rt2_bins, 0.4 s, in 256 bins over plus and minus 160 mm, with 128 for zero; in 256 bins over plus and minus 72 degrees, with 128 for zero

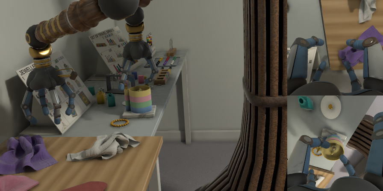R 431 5 137, 1 0 -100, -91 42 -1, 51, tips 0 -35 167, 139 0 163, 0 35 168, -139 0 163. L 706 349 123, 0 0 -100, -62 79 0, 104, tips 0 62 178, 62 0 179, 0 -62 179, -62 0 178. Base. Camera 173 1620 566, 14 -95 -29, -99 -12 -9

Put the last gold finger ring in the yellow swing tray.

0 131 54 152 125 122 101 137 128 117 133 130 128 126 128 138 132 126 128 126 128 128 128 128 128 128 119 128 128 128 128 128 128 128 128 128 128 128 128 128 128 128
